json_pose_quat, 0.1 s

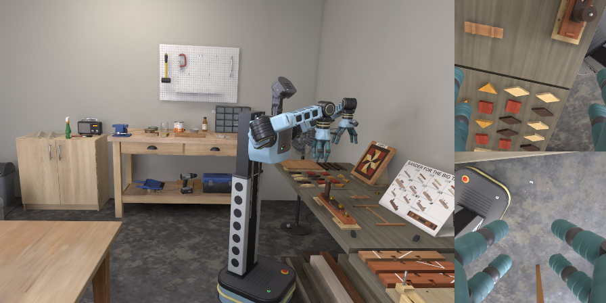R 391 -253 347, 0 0 -100, 53 -85 0, 37, tips 18 -26 131, 19 26 131, -19 26 131, -19 -26 131. L 389 246 353, 0 0 -100, -65 -76 0, 112, tips 18 66 131, 19 -66 131, -19 -66 131, -19 66 131. Base. Camera 778 -1670 660, -52 83 -21, 84 54 4
{"right": {"position": [0.391, -0.253, 0.347], "rotation": [0.002, -0.961, -0.276, 0.000], "gripper": 0.037, "thumb": [0.018, -0.026, 0.131], "index": [0.019, 0.026, 0.131], "middle": [-0.019, 0.026, 0.131], "ring": [-0.019, -0.026, 0.131]}, "left": {"position": [0.389, 0.246, 0.353], "rotation": [0.001, -0.937, 0.349, 0.000], "gripper": 0.112, "thumb": [0.018, 0.066, 0.131], "index": [0.019, -0.066, 0.131], "middle": [-0.019, -0.066, 0.131], "ring": [-0.019, 0.066, 0.131]}, "base": [0.000, 0.000, 0.000]}

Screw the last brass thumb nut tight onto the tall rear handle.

{"right": {"position": [0.391, -0.252, 0.347], "thumb": [0.019, -0.027, 0.131], "index": [0.019, 0.027, 0.132], "middle": [-0.019, 0.027, 0.131], "ring": [-0.019, -0.027, 0.131]}, "left": {"gripper": 0.111}, "base": [0.002, 0.002, 0.095]}
